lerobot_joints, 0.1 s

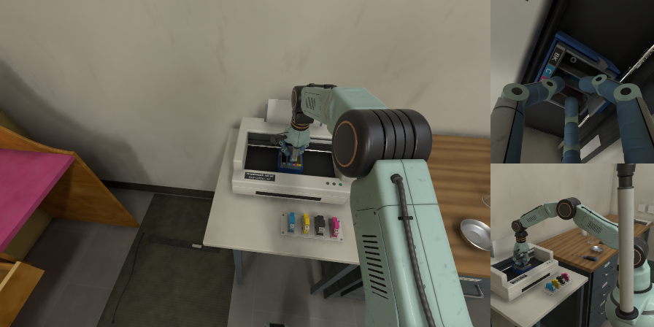R joints -10 51 61 -2 59 11, 618 114 116, 1 0 -100, 100 1 1, 21, tips 0 -19 146, 16 9 145, -17 8 146. Torso joints 249. Base. Camera 48 219 751, 62 8 -78, 13 -99 0
{"j1.pos": -10.1, "j2.pos": 50.7, "j3.pos": 60.8, "j4.pos": -1.9, "j5.pos": 59.2, "j6.pos": 10.6, "grip.pos": 15, "thumb_x.pos": 0.0, "thumb_y.pos": -19.1, "thumb_z.pos": 146.5, "index_x.pos": 16.2, "index_y.pos": 8.9, "index_z.pos": 145.4, "middle_x.pos": -16.6, "middle_y.pos": 8.5, "middle_z.pos": 146.0, "t1.pos": 249.2, "forward.pos": 0.0, "left.pos": 0.0, "turn_left.pos": 0.0}

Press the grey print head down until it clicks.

{"j1.pos": -10.1, "j2.pos": 51.9, "j3.pos": 60.4, "j4.pos": -2.0, "j5.pos": 58.7, "j6.pos": 10.7, "grip.pos": 16, "thumb_x.pos": 0.0, "thumb_y.pos": -19.4, "thumb_z.pos": 146.9, "index_x.pos": 16.4, "index_y.pos": 10.0, "index_z.pos": 147.1, "middle_x.pos": -16.5, "middle_y.pos": 10.0, "middle_z.pos": 147.1, "t1.pos": 248.8, "forward.pos": 0.0, "left.pos": 0.0, "turn_left.pos": 0.0}
